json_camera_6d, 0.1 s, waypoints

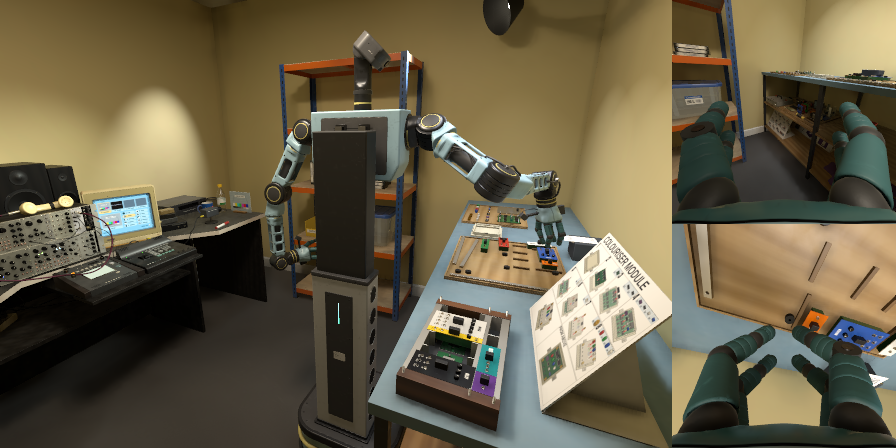R 756 61 1198, 26 93 25, 10 -28 95, 16, tips 19 -16 131, 19 16 131, -19 16 131, -19 -16 131. L -63 109 1590, 85 -25 46, 51 20 -84, 112, tips 19 66 131, 19 -66 131, -19 -66 131, -19 66 131. Base. Camera 1401, -2 -96 -28
{"right": {"position": [0.756, 0.061, 1.198], "rotation": [-0.960, 0.228, 0.165, 0.096, -0.285, 0.954], "gripper": 0.016, "thumb": [0.019, -0.016, 0.131], "index": [0.019, 0.016, 0.131], "middle": [-0.019, 0.016, 0.131], "ring": [-0.019, -0.016, 0.131]}, "left": {"position": [-0.063, 0.109, 1.590], "rotation": [-0.120, -0.947, -0.298, 0.507, 0.199, -0.839], "gripper": 0.112, "thumb": [0.019, 0.066, 0.131], "index": [0.019, -0.066, 0.131], "middle": [-0.019, -0.066, 0.131], "ring": [-0.019, 0.066, 0.131]}, "base": [0.000, 0.000, 0.000]}

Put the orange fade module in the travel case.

{"right": {"position": [0.801, 0.057, 1.253], "rotation": [-0.667, 0.451, -0.593, -0.720, -0.190, 0.667], "gripper": 0.017, "thumb": [0.019, -0.016, 0.130], "index": [0.019, 0.016, 0.131], "middle": [-0.019, 0.016, 0.131], "ring": [-0.019, -0.016, 0.131]}, "left": {"position": [-0.064, 0.109, 1.589], "rotation": [-0.121, -0.947, -0.297, 0.507, 0.198, -0.839], "gripper": 0.112, "thumb": [0.019, 0.066, 0.131], "index": [0.019, -0.066, 0.131], "middle": [-0.019, -0.066, 0.131], "ring": [-0.019, 0.066, 0.131]}, "base": [0.001, 0.000, 0.000]}
